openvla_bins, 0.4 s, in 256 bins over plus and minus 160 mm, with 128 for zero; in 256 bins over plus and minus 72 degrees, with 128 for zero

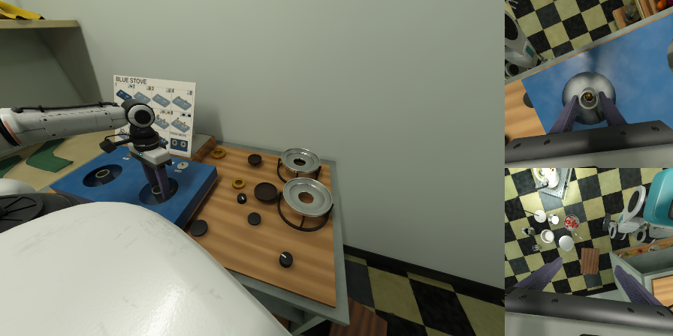R 388 372 41, 0 75 66, -76 -43 48, 128. L -311 76 569, -8 83 56, -85 -35 40, 51. Base. Head 40 41. Camera 517, 0 -75 -66

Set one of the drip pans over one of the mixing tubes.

128 128 128 128 128 128 255 147 106 105 128 128 128 102 128 128 128 128 128
